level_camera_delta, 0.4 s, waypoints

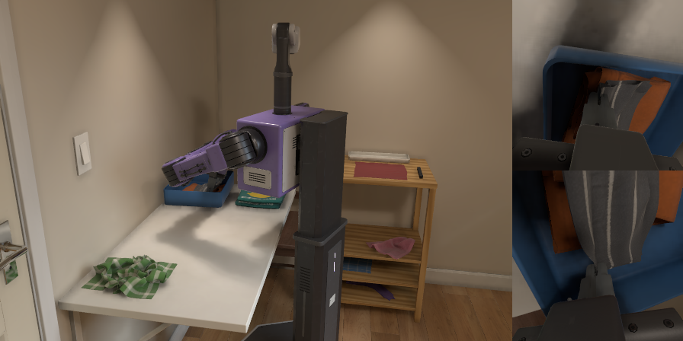R -170 711 2064, -27 96 4, -95 -27 13, 2. L -197 688 1869, -27 96 4, -95 -27 13, 2. Base. Camera 1526, 0 31 95, 100 0 0

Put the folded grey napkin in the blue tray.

R501499500500500500507 L501500500500500500507 B500500500
